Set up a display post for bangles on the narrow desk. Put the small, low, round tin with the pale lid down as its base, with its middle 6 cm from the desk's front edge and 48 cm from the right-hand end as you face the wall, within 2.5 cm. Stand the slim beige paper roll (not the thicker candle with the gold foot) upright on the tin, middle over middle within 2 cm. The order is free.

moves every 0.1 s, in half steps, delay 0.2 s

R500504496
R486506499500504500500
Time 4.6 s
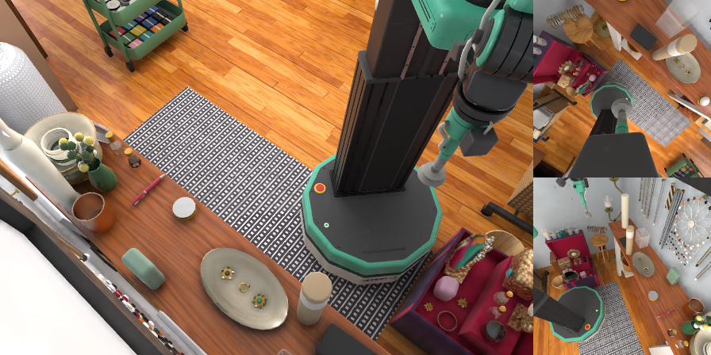C561 R561643330499600499400499492040e584520378

R468512504498512502500
R440522509496518504500
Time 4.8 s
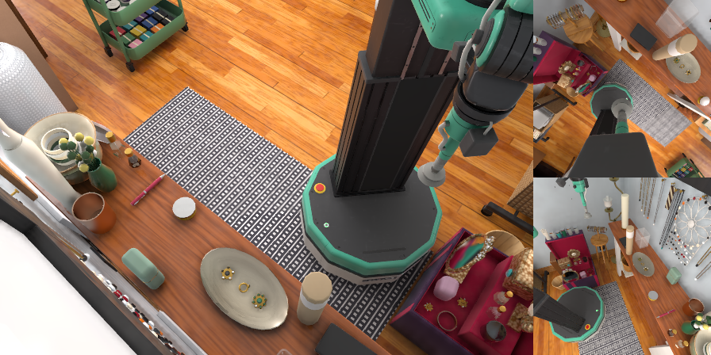C561 R561643330499600499400499492040e584520378

R417530516496520504500
R401536519496520504500
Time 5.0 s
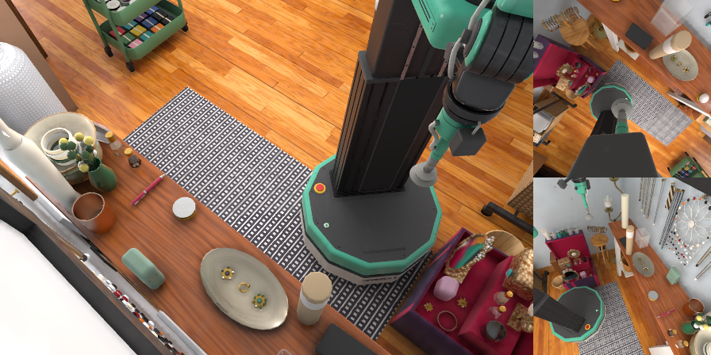C561 R558644331499600499400499496040e582520378

R397538519496520506500
R395538519496520506500
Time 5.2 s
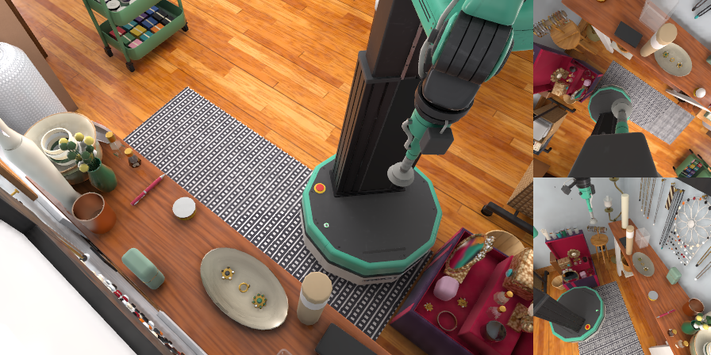C561 R547648333497600497400497505040e578521377

R395538521496520506500
R393538521496520506500
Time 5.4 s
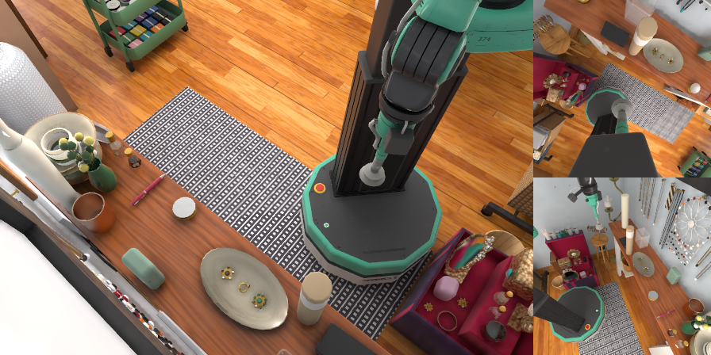C561 R536651336495600496401496512040e573524376

R395538521498520506500
R395536519498520506500
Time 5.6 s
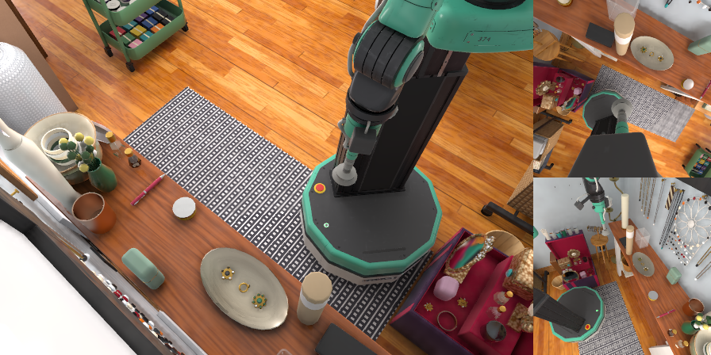C561 R528654338494600495402495518040e567527376

R395536519496520508500
R393538521496518508500
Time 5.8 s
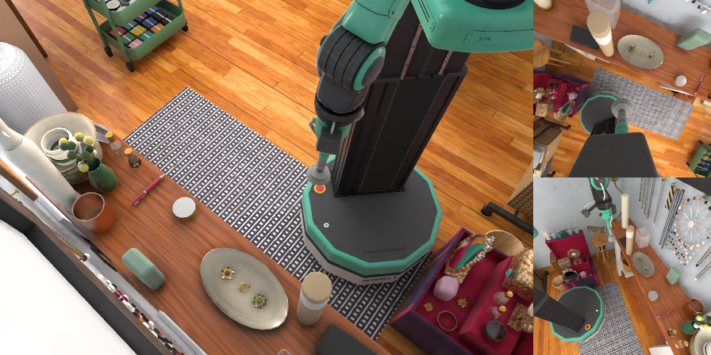C561 R517658340493600495403494525040e560531375

R395538521496518506500
R395538521496520506500
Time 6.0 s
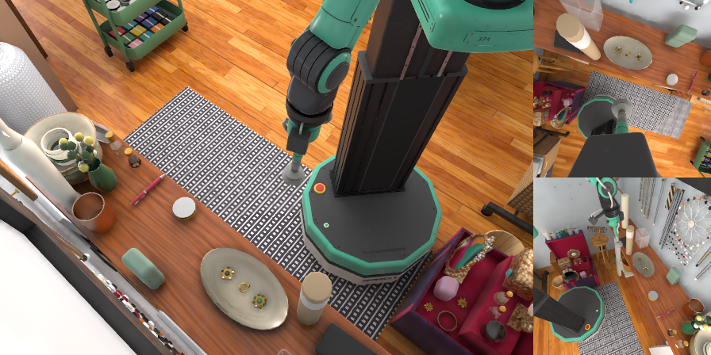C561 R505662343490599494406493532040e554535375

R395538521496520506500
R395538521496520506500
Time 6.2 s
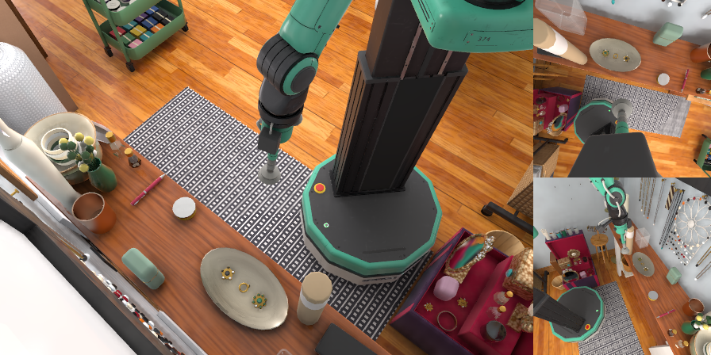C561 R491667346488599493409492540040e547540376

R395536519496520506500
R397538521496520506500
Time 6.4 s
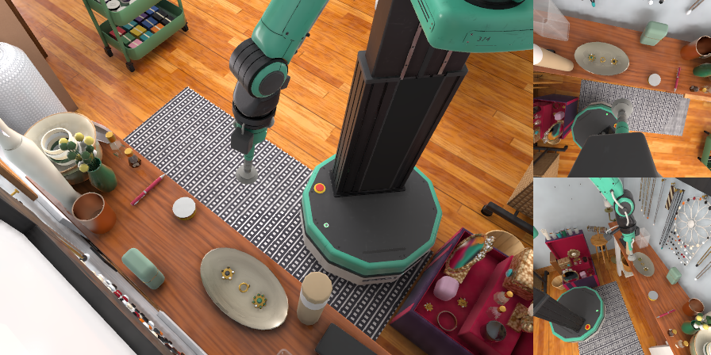C561 R480670348486599493412491547040e541546377

R397538521496520508500
R403536519496518508500
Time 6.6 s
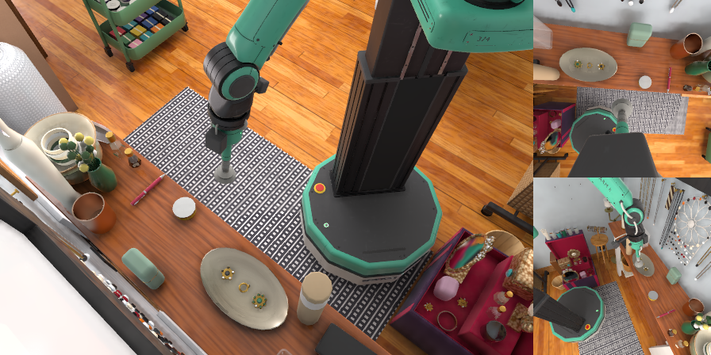C561 R468674351484598493416490554040e535553378

R411530516496516506500
R429524513498512504500
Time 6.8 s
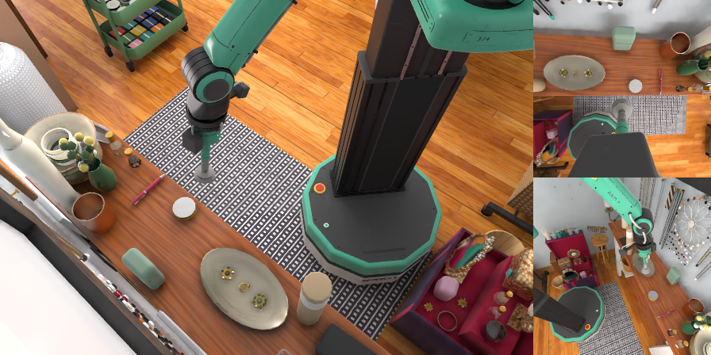C561 R460677353482598493419490558040e530561379

R448520508
R470512503
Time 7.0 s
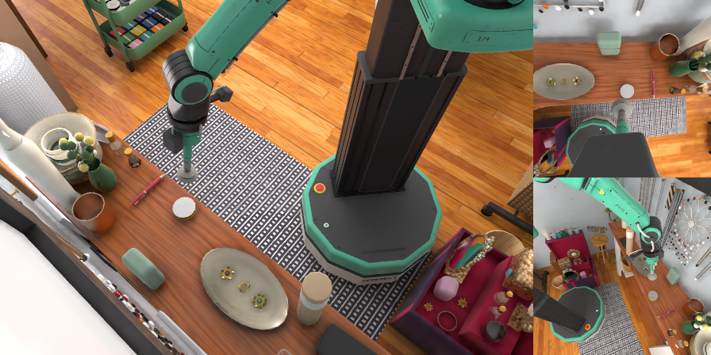C561 R450680355480598493423489563040e526570381

R488506499
hold
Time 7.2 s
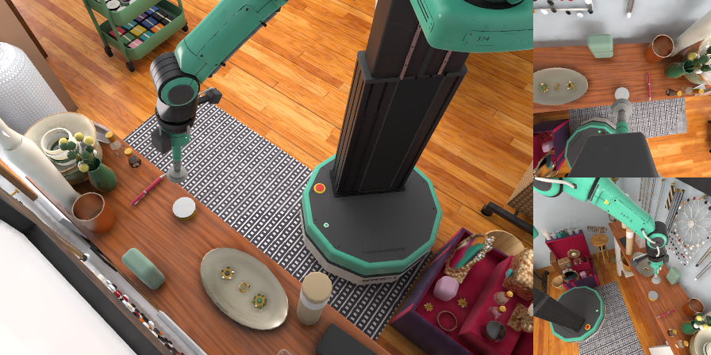C561 R443683357480598493425489565040e524577381

hold
hold
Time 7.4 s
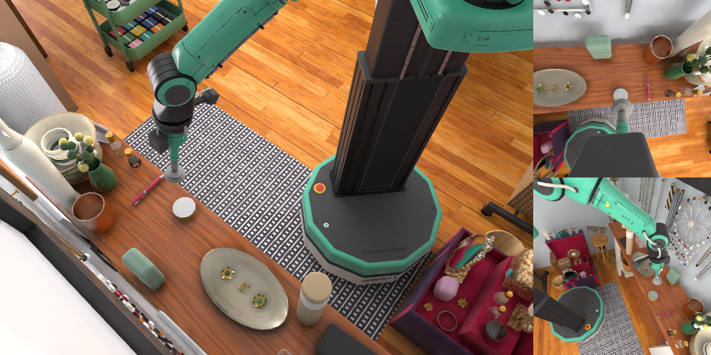C561 R443683357479598493425489565040e523579382

hold
hold
R502504494
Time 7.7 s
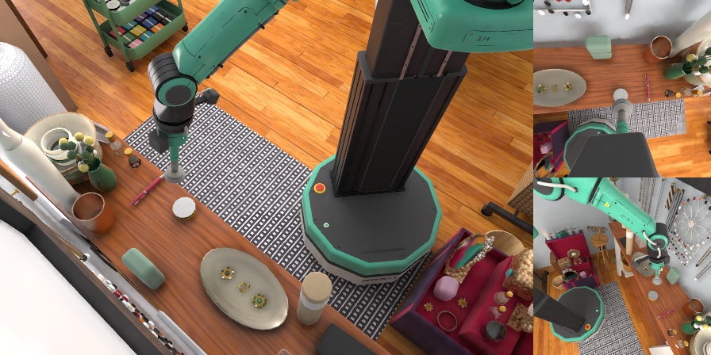C561 R443683357479597493425488565040e523578382

hold
R500504494
hold
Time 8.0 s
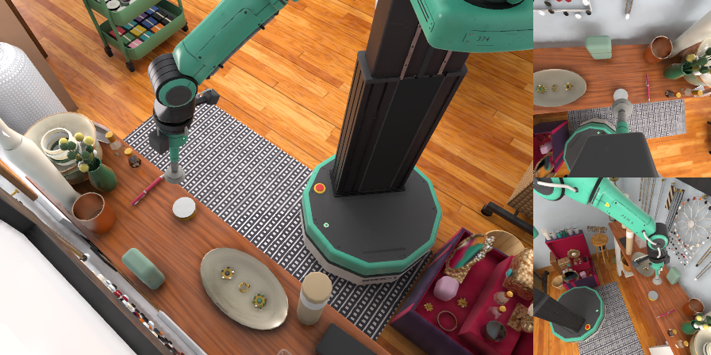C561 R443683356479597493425488565040e523579382

hold
hold
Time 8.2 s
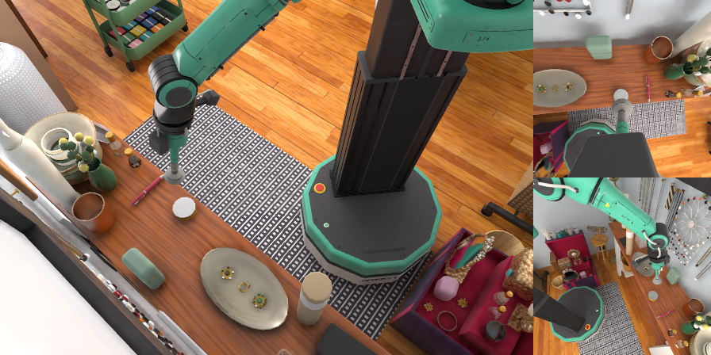C561 R443683356479597493425488565040e523579381

R502510498e497494516
R502526498e497508516
R502542498e497524516
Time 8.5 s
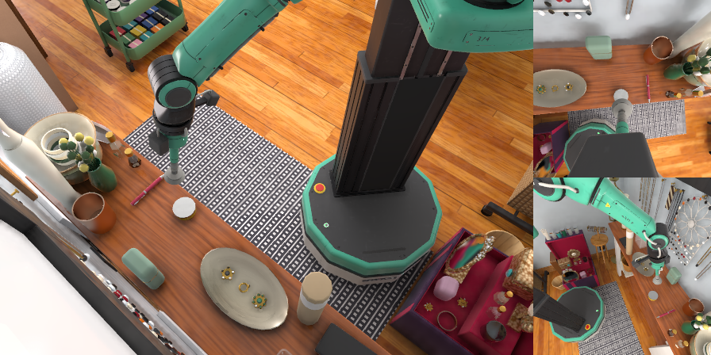C561 R443683356479597493425488565040e523579381

R500548496e497530516
R500538496e497524516
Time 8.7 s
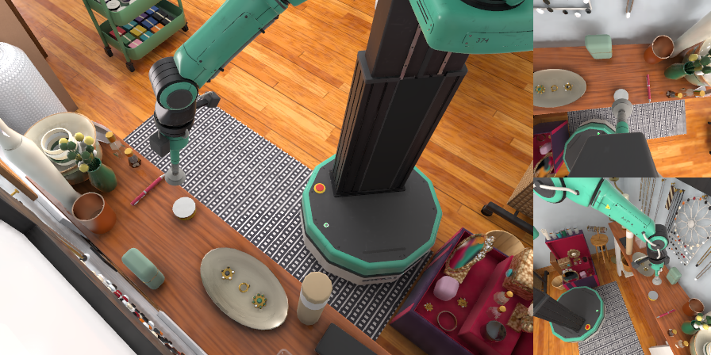C561 R443686356479597493425488565040e523581381

R498534496e497520516
R500528498e497514516
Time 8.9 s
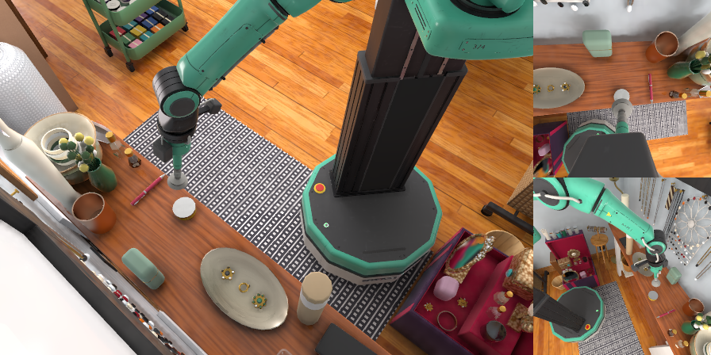C561 R443691356479598493425488565040e523586381

R502524498e499508516
R502526498e499512516
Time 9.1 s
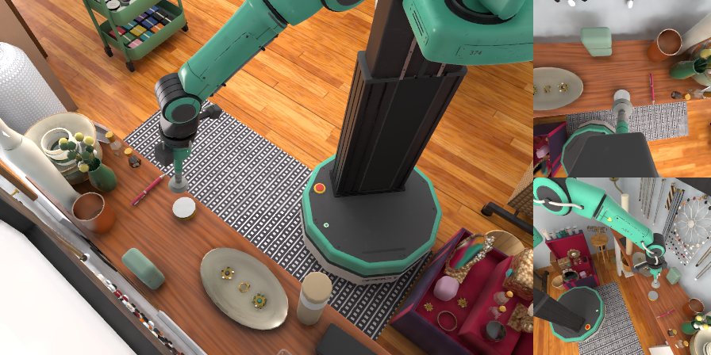C561 R443694356479597493425488565040e523589381

R502536498e499520516
R500536498e497522516
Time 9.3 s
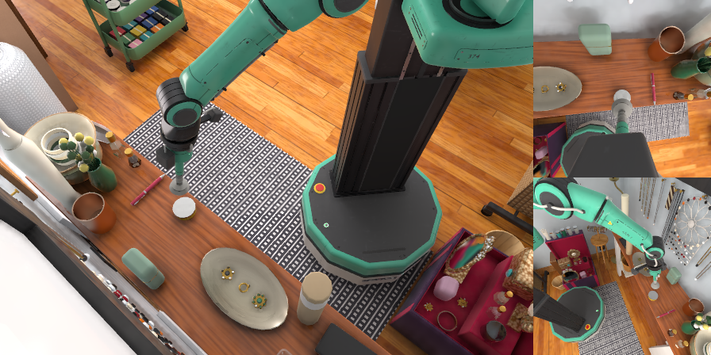C561 R443696356479597493425488565040e523592381

R498532496e497518516
R500524496e497510514
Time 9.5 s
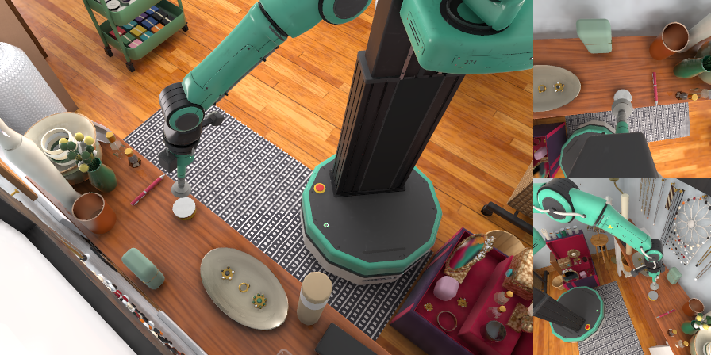C561 R443700356479597493425488565040e523595381

R500518496e499504514
R502518498e499504516
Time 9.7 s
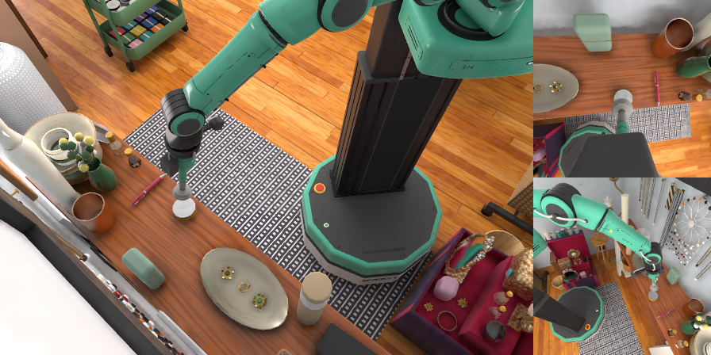C561 R443703356479597493425488565040e523598381

R502524498e499510516
R502528498e499514516
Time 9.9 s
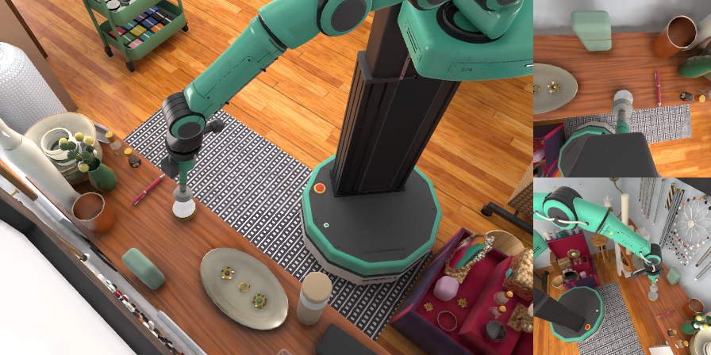C561 R443705356479597493425488565040e523600381

R500518498e499506516
Re499496516
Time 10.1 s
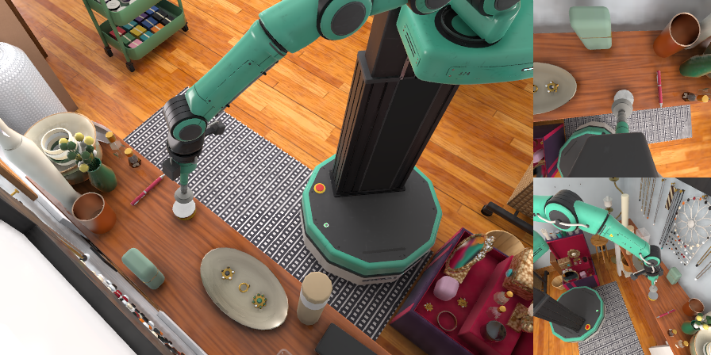C561 R443707356479597493425488565040e523602382

hold
R502504498500500500500
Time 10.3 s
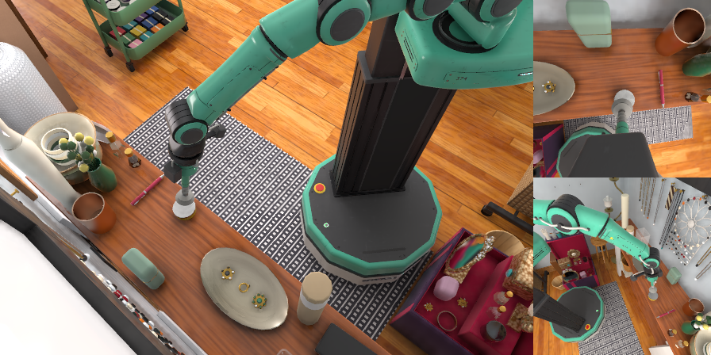C561 R443710356479597493425488565040e523605382

R500502496
hold
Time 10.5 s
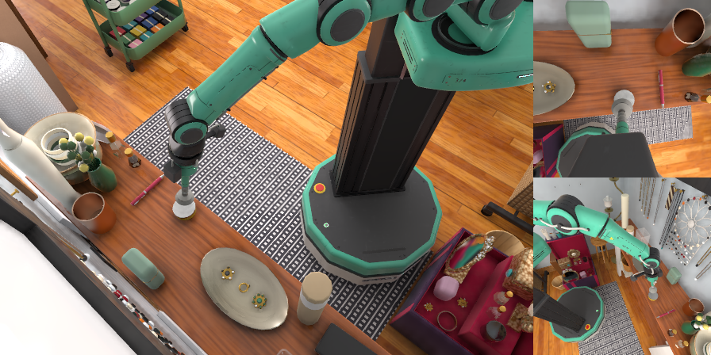C561 R443709356479597493425488565040e523605382

R496516498
R490532500
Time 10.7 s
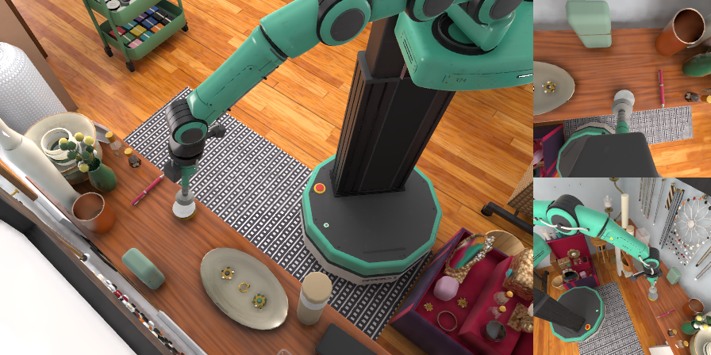C561 R443709356479597493425488565040e523605382

R488548501500500502500
R484552499
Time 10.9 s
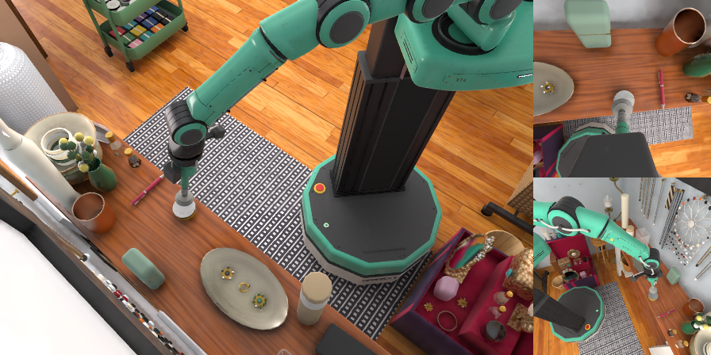C561 R442711356479597493425488565040e523606382

R486552497
R488544497498500502460
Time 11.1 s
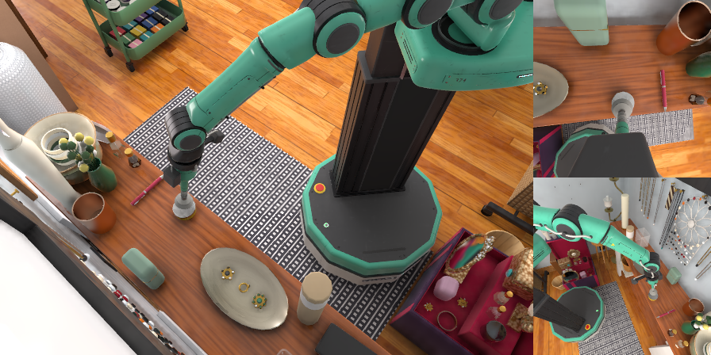C561 R441716357478597493425488565040e522611382

R490532494
R492524496
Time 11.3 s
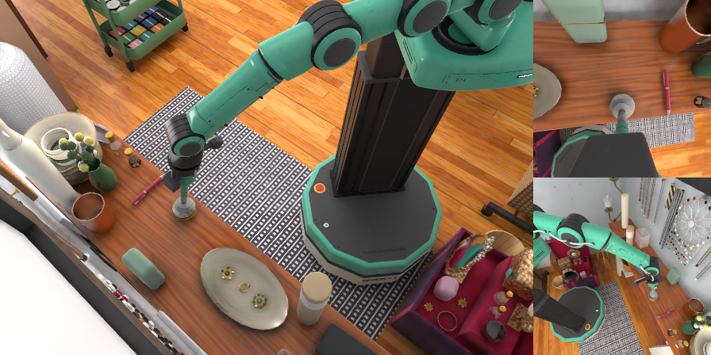C561 R440720357478597493425488565040e522619382

R496516496
hold
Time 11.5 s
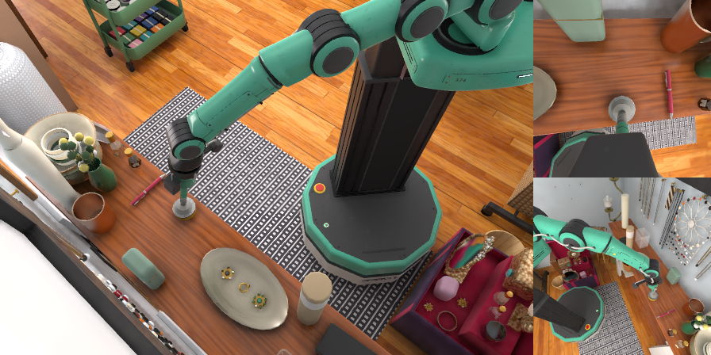C561 R439724356477597492425488565000e522623382

hold
hold
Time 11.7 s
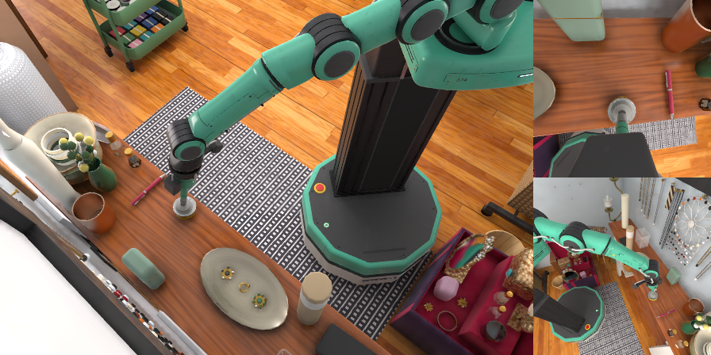C561 R439724357477597492425488565000e522626382

hold
hold
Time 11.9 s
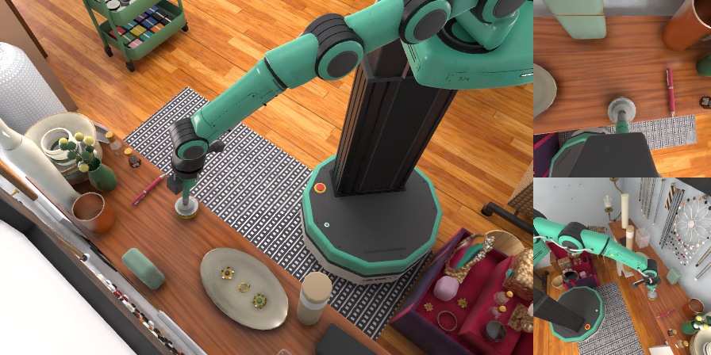C561 R440724357477597492425488565000e523627382

hold
R492498494
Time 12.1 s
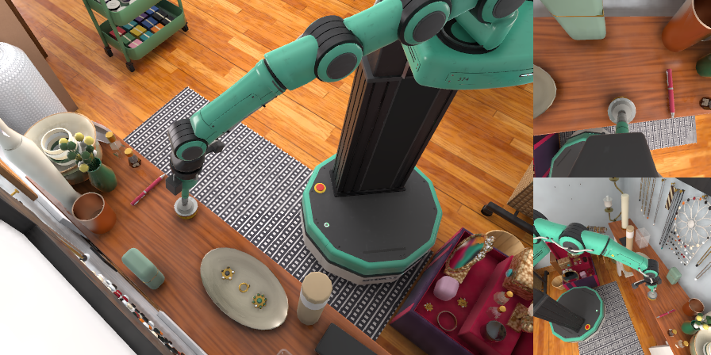C561 R440724357478597492425488565000e523628382

R496484496
R498470496
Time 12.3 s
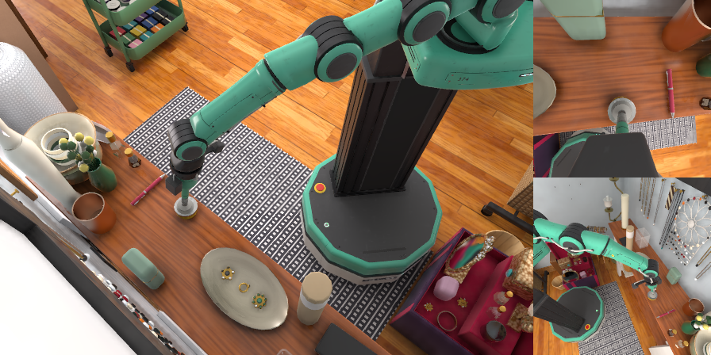C561 R440724357478597492425488565000e523628382

R500464498
R500468498502500500500
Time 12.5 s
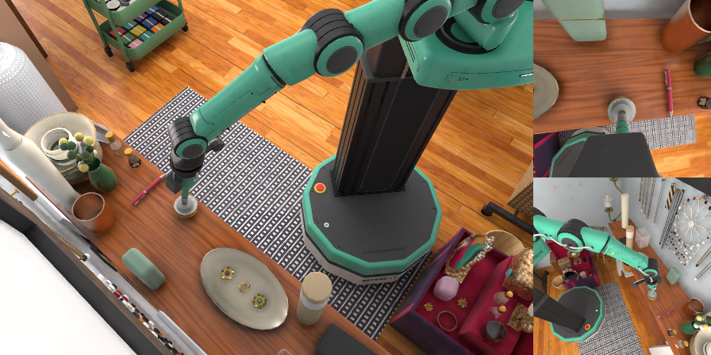C561 R440722357477597492425488565000e522624382

R500478498
R498492498
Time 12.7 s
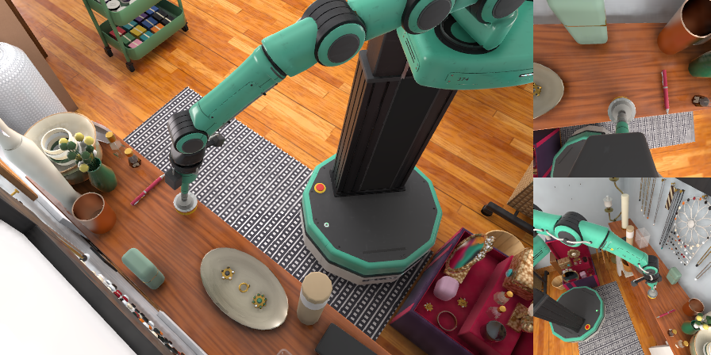C561 R440717357477597492425488565000e522618382

hold
hold
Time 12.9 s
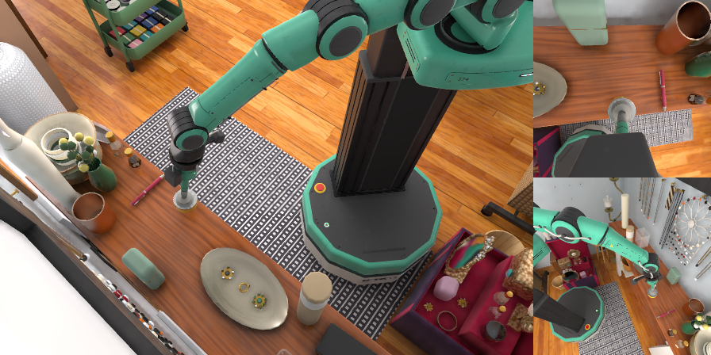C561 R441715357477597493425487565000e522614382

hold
R501504478
R510504459498500498500
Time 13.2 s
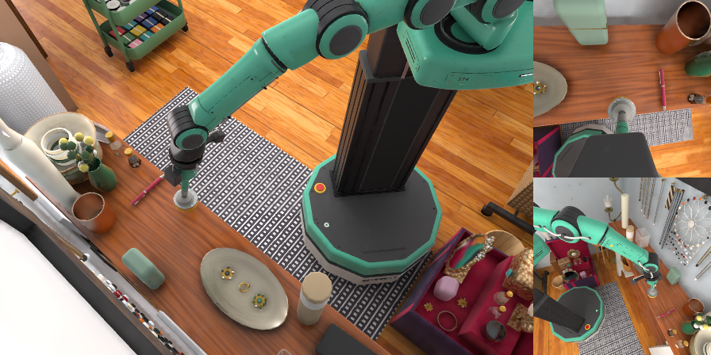C561 R441715357477597493425487565000e522613382

R521506441500500496500
R525510433500500496500
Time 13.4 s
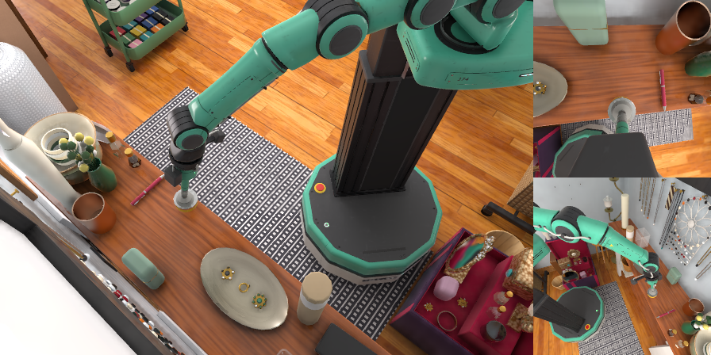C561 R442715356477597493425488565000e523613381

R523522435498500496500
R516536449498500496500
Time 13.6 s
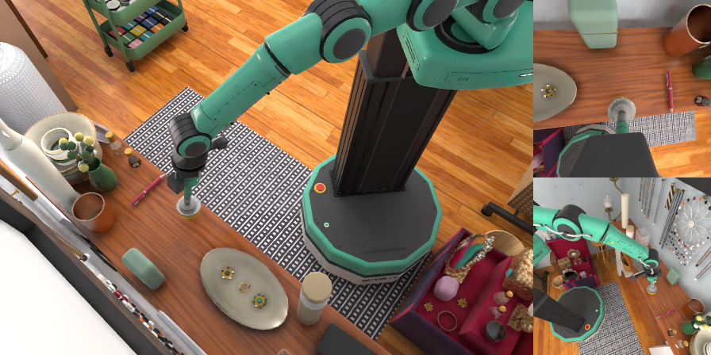C561 R444715351479597492425489565000e524614379

R504544468
R497544480498500498500
